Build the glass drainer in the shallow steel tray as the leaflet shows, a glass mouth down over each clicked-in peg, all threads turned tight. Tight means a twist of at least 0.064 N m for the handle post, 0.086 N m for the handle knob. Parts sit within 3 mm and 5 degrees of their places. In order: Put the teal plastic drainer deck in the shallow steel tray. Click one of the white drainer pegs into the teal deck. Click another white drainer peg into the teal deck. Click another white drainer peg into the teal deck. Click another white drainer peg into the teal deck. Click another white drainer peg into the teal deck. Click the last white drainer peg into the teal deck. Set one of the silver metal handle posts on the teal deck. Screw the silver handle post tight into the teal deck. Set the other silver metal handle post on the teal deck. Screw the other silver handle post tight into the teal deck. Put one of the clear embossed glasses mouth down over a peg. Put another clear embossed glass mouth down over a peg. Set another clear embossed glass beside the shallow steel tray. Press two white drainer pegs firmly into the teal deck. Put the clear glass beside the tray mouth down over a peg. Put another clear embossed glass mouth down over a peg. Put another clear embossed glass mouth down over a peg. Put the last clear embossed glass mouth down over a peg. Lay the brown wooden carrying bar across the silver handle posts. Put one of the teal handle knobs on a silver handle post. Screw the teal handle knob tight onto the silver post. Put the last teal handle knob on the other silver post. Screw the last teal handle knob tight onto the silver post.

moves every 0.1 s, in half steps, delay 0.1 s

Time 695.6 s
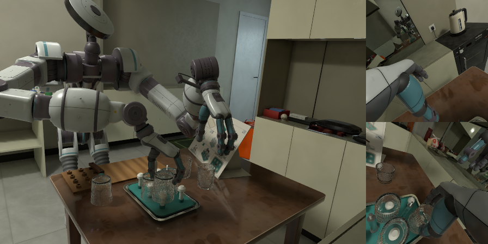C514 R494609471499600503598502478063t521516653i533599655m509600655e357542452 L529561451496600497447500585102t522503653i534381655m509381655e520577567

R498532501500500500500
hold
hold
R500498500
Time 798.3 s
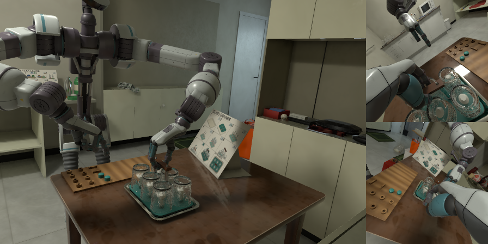C514 R423593475499600499584501554000t544596617i540636650m507550580e294516469 L489602496500600501584499555018t521461653i534422654m509422655e541507608

Lt502486496i499507498m499507497
Lt500495499i500502500m500502499
Lt499500500i500499500m500499500
Lt500501500
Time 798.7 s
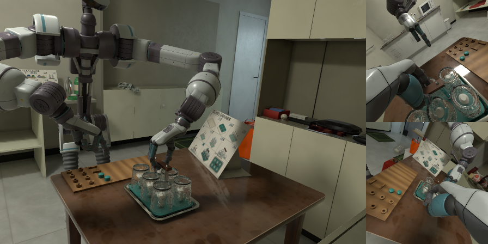C514 R423593475499600499584501554000t544596617i540636650m507550580e294516469 L489602496500600501584499555020t521462653i534421655m509421655e541507608

Li500499500m500499500
Li500499500
L500498500t500502500i500497500m500497500
Lt500507500i500494500m500493500
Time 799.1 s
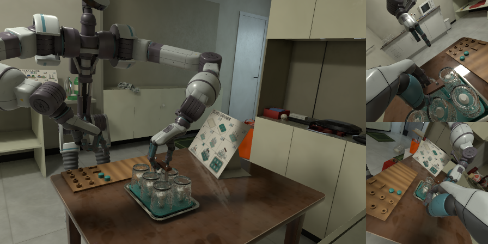C514 R423593475499600499584501554000t544596617i540636650m507550580e294516469 L489602496500600501584499555023t521463653i534420655m509420655e541507608

Lt501510500i500492500m500492500
Lt501507500i500494500
hold
hold
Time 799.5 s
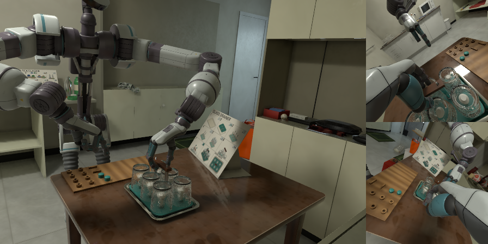C514 R423593475499600499584501554000t544596617i540636650m507550580e294516469 L489602496500600501584499555040t521472653i534412655m510411655e541507608

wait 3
L500498500
L500494500
L499478498
L499462498
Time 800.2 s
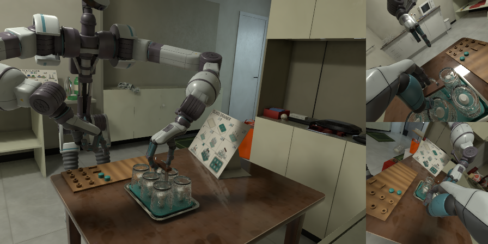C514 R423593475499600499584501554000t544596617i540636650m507550580e294516469 L489600496500600501584499555040t521472653i534411655m510411655e541507608

L500458500
L501466502e502480506
L500482500
hold
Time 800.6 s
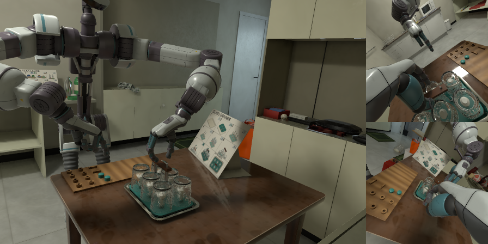C514 R423592475499600499584501554000t544596617i540636650m507550580e294516469 L489592496500600501584499555040t521472653i534411655m509411655e542503610

hold
hold
hold
hold
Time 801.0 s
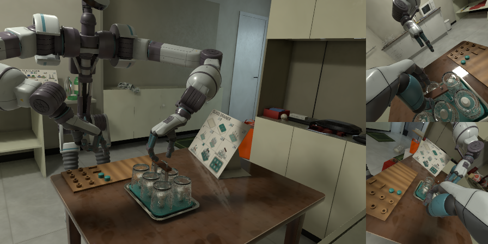C514 R423593475499600499584501554000t544596617i540636650m507550580e294516469 L489593496500600501584499555040t521472653i534411655m509411655e542503609

Lt500501500i500498500m499501499
Lt500510502i498488503m498511493
L500500500t500524502i494474502m498529472
Lt500533500i490467499m499530454
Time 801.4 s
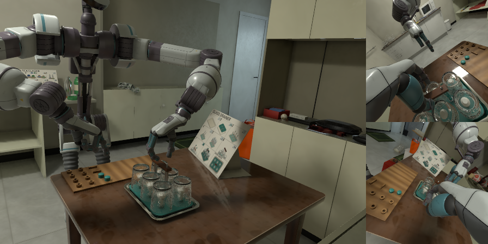C514 R423593475499600499584501554000t544596617i540636650m507550580e294516469 L489593496500600501584499555050t521482655i532398657m509426645e542503609

Lt501527498i494472496m499519454
Lt500520496i496484496m500507472
Li496494498m501502486
Lm501501493
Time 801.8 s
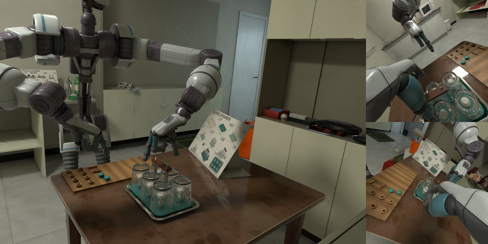C514 R423593475499600499584501554000t544596617i540636650m507550580e294516469 L489593496500600501584499555083t521512652i525371653m508446598e542503610

Lm501500495
L498492501t500492502i499502501
L494470502t500488502i499506502
L483458506500502500500t500486501i499509502
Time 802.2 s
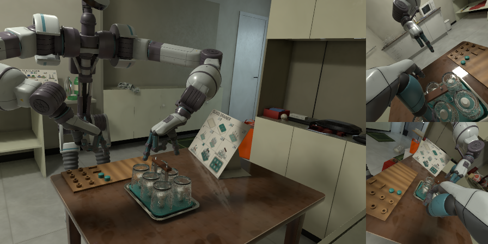C514 R423593475499600499584501554000t544596617i540636650m507550580e294516469 L488590496500600501584499555077t521507653i522373654m509445593e542502610

L459472517500510500500t500488500i500510501
L435492527500518500500t500490500i500510500e499494492
L414506533500524500500t500490500i500510500e498498484
L405514536500526500500t500490500i500510500e496504478
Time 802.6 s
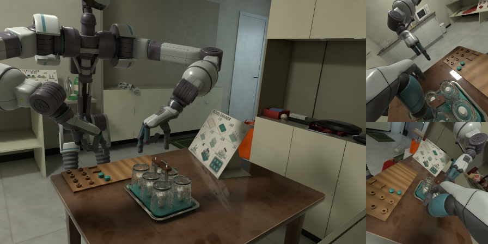C514 R423593475499600499584501554000t544596617i540636650m507550580e294516469 L476587502501600501589499545056t521493653i521387655m509445593e542500609

L401526539501524502500t500489500i500510500e493514475
L405534538501524502500t500490500i500510500e492520471
L409546536501524502500t500491500i500510500e487526464
L413556535501522502500t500492500i500510500e487532462
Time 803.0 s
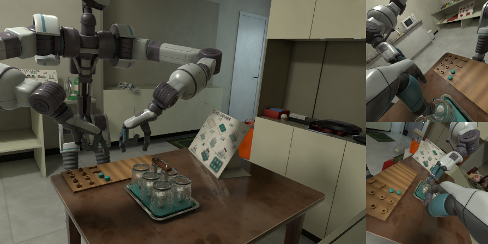C514 R422593475499600499584501554000t544596617i540636650m507550580e294516469 L455595510500600501596499528037t521480653i521400655m509445593e540504602

L418562533498520501500t500492500i500511500e484534461
L420568532498520501500t500502500i500502500e481540458
L424568531500520500500t501492499i501510499m500500498e478542457
L427566528501518502500t500500499i500504500m500500499e476544456
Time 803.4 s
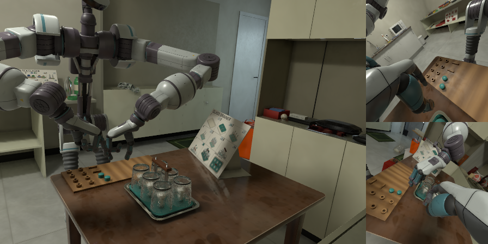C514 R423593475499600499584501554000t544596617i540636650m507550580e294516469 L438609517501600500599499513028t521476653i522408655m509446593e536512593

L437564526501516502500t500496500i500504500e476542462
L454556519498512501500t500496499i501506499e479536471
L475546509498506501500t501485497i502516496m500500497
L492538507t500500501i500499500m500500501
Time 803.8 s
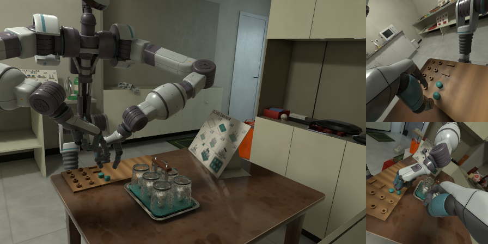C514 R423593475499600499584501554000t544596617i540636650m507550580e294516469 L428621522500600500600500504015t522468652i523419654m509446592e531520587

L501520502i499494501
L500504500t499507502
hold
hold
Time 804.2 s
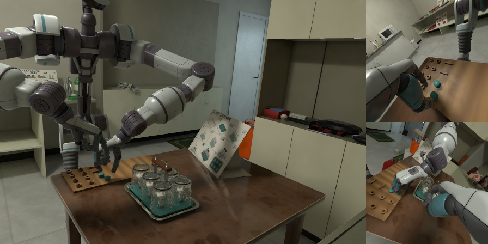C514 R423593475499600499584501554000t544596617i540636650m507550580e294516469 L428623522500600500600500504021t521471654i522413654m509446593e531522587

L503520503499500504500
L505538507499500509500
L505546507
L503536501e494518500
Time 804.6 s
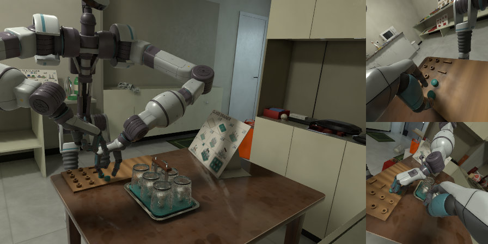C514 R423593475499600499584501554000t544596617i540636650m507550580e294516469 L429630523496600500600504504021t521471653i522413654m509446593e531527590

L500520500
hold
L500502500
Lt500497500i500501500
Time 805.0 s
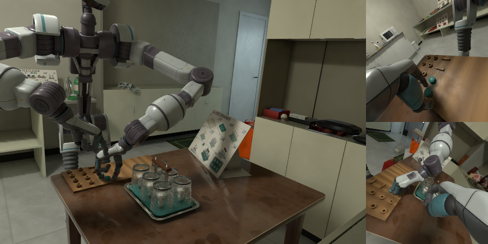C514 R422593475499600499584501554000t544596617i540636650m507550580e294516469 L428632523496600500600504504021t521471653i522413654m509446593e530528589

Lt500493500i500504500
Lt500490500i501507501
Lt500492500i501510501
Lt500495500i501505500
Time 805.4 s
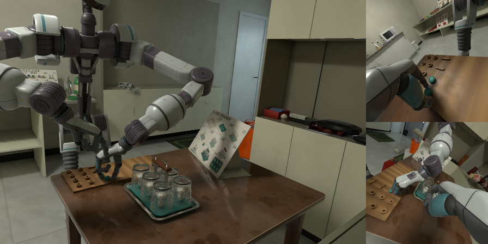C514 R423593475499600499584501554000t544596617i540636650m507550580e294516469 L429632523496600500600504504011t521463654i523419656m509446593e530528589

Lt500499499i500503499
Lt501494498i501506498m500500499
Lt501490497i501509497m500501496
Lt501488497i502511497
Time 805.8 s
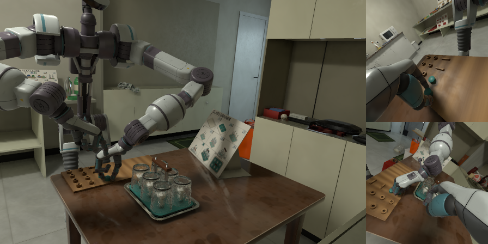C514 R423593475499600499584501554000t544596617i540636650m507550580e294516469 L429632523496600500600504504009t521463653i523421655m509446592e530528589

Lm500500496
Lm500500496
Lm500500496
Lm500500496
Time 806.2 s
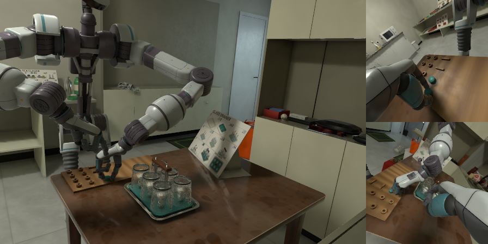C514 R423593475499600499584501554000t544596617i540636650m507550580e294516469 L429632523496600500600504504008t521463653i524422655m509446586e530528589

L500496500
L500474500m500500496
L503446497
L516424490500494500500t502489497m500500496e519454512
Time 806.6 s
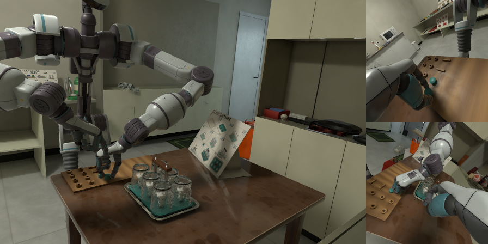C514 R423593475499600499584501554000t544596617i540636650m507550580e294516469 L429627522496600499600504504008t521463653i524422655m509446582e531525590

L532416482500486500500e525446523
L554420472500472500500m500499498e529446539
L568428465503460501500e529448551
L577434460501456502500e526450555
